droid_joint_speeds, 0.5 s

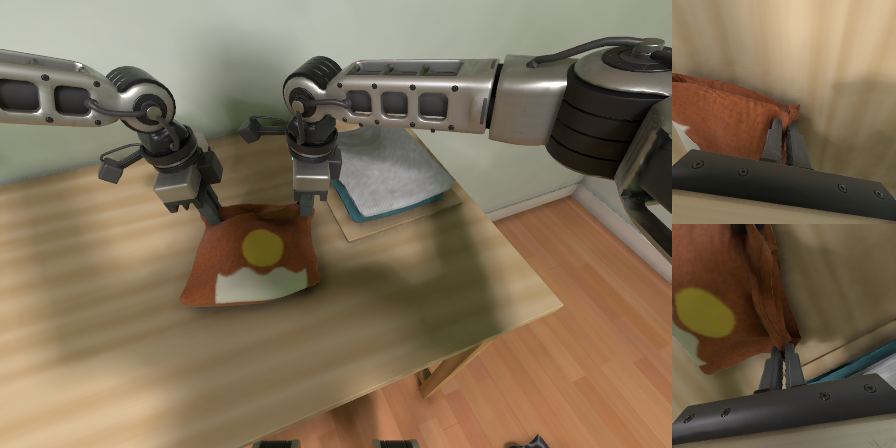R joints 83 4 -99 69 -90 72 -31, 479 50 847, -1 13 -99, 100 9 1, 6. L joints 102 41 -126 96 -78 56 142, 463 200 846, 1 -13 -99, 100 9 0, 8. Torso joints 396. Base. Head 0 52. Camera 115 0 1262, 62 0 -79, 0 -100 0

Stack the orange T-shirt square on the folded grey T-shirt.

[0.00, 0.00, 0.00, 0.00, 0.00, 0.00, 0.00, 0.73, 0.00, 0.00, 0.00, 0.00, 0.00, 0.00, 0.00, 0.73, 0.000, 0.000, 0.000, 0.000, 0.00, 0.00]
